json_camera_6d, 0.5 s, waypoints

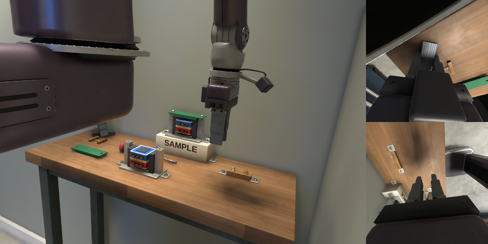R 82 35 566, -7 96 26, -42 21 -88, 24. L -308 36 941, 4 94 34, 45 28 -84, 32. Base. Camera 323, 7 -96 -27
{"right": {"position": [0.082, 0.035, 0.566], "rotation": [0.906, 0.170, -0.388, -0.418, 0.209, -0.884], "gripper": 0.024}, "left": {"position": [-0.308, 0.036, 0.941], "rotation": [0.890, -0.186, 0.416, 0.454, 0.284, -0.845], "gripper": 0.032}, "base": [0.000, 0.000, 0.000]}

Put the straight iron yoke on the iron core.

{"right": {"position": [0.082, 0.035, 0.566], "rotation": [0.906, 0.170, -0.388, -0.418, 0.209, -0.884], "gripper": 0.024}, "left": {"position": [-0.290, -0.007, 0.910], "rotation": [0.933, -0.154, 0.325, 0.357, 0.283, -0.890], "gripper": 0.022}, "base": [0.000, 0.000, 0.000]}
